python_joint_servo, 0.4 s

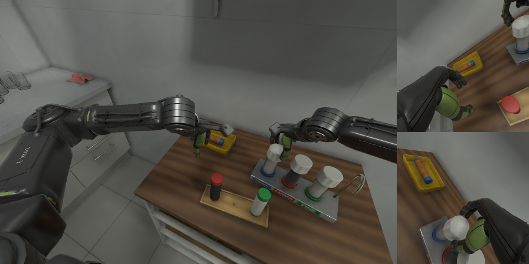R joints 98 36 -106 95 65 -53 52, 576 -115 173, 1 -3 -100, 95 31 0, 62, tips 15 9 124, 24 85 126, 6 86 126, -10 40 65, -22 39 59. L joints 82 46 -77 124 54 -89 74, 460 140 210, 0 0 -100, -100 1 0, 47, tips 15 -16 124, 24 -78 125, 6 -78 125, -10 -40 66, -21 -39 60. Torso joints 392. Base. Head 19 41. Camera 103 27 608, 71 24 -66, 32 -95 0
right.servo_j([1.718, 0.624, -1.845, 1.660, 1.142, -0.933, 0.911])
right.gripper.move(0.062)
right.move_thumb(0.015, 0.009, 0.124)
right.move_index(0.024, 0.085, 0.126)
right.move_middle(0.006, 0.086, 0.126)
right.move_ring(-0.010, 0.040, 0.065)
right.move_little(-0.022, 0.039, 0.059)
left.servo_j([1.431, 0.808, -1.347, 2.172, 0.936, -1.559, 1.298])
left.gripper.move(0.047)
left.move_thumb(0.015, -0.016, 0.124)
left.move_index(0.024, -0.078, 0.125)
left.move_middle(0.006, -0.078, 0.125)
left.move_ring(-0.010, -0.040, 0.066)
left.move_little(-0.021, -0.039, 0.060)
torso.move(0.392)
base.move(0.000, 0.000, 0.000)
head.move(0.329, 0.722)

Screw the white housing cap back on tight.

right.servo_j([1.628, 0.663, -1.733, 1.470, 1.686, -0.809, -0.139])
right.move_thumb(0.015, 0.008, 0.124)
right.move_middle(0.006, 0.085, 0.126)
right.move_little(-0.021, 0.039, 0.058)
left.servo_j([1.429, 0.807, -1.349, 2.172, 0.933, -1.558, 1.299])
left.gripper.move(0.048)
left.move_thumb(0.015, -0.015, 0.124)
left.move_index(0.024, -0.078, 0.126)
left.move_ring(-0.010, -0.040, 0.065)
torso.move(0.393)
head.move(0.327, 0.721)
